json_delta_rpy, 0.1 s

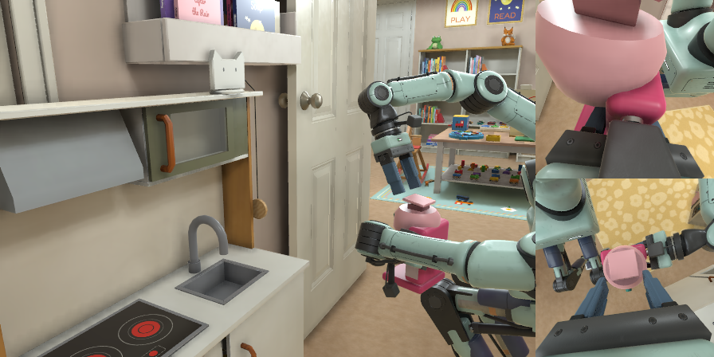R 212 265 204, -43 3 -90, 7 100 0, 61. L 150 283 44, -6 -89 -46, -100 7 0, 49. Camera -236 1169 464, 69 -68 -24, -71 -71 -2

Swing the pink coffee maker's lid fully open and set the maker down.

{"right": {"position": {"x": -2.6, "y": -0.1, "z": -5.1}}, "left": {"grip": 0.42}}
